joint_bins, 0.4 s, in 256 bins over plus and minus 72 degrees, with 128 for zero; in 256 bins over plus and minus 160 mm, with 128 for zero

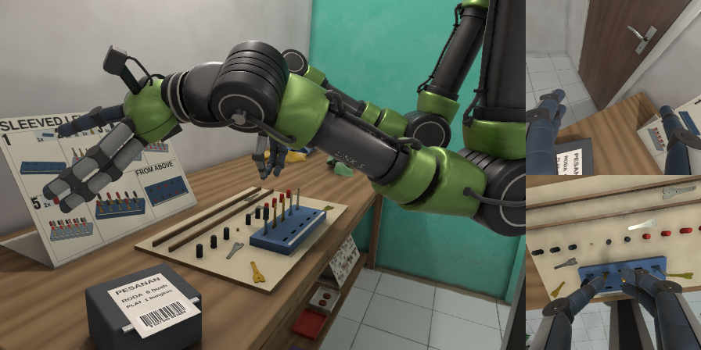R joints -23 10 109 36 -96 128, 469 19 152, 0 1 -100, -5 -100 -1, 21, tips 0 -20 146, 12 18 146, -12 18 146. L joints 36 -12 128 46 -48 85, 509 475 261, 65 56 -50, 75 -58 32, 126, tips 0 75 145, 12 -74 147, -12 -74 147. Torso joints 647. Base. Camera 109 739 364, 44 -86 -27, -88 -47 4

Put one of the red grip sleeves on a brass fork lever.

143 127 115 130 135 112 40 128 129 128 128 128 128 128 128 128 128 128 128 128 128 128 255 128 128 128 128 128 128 128 128 128 128 128 128 128
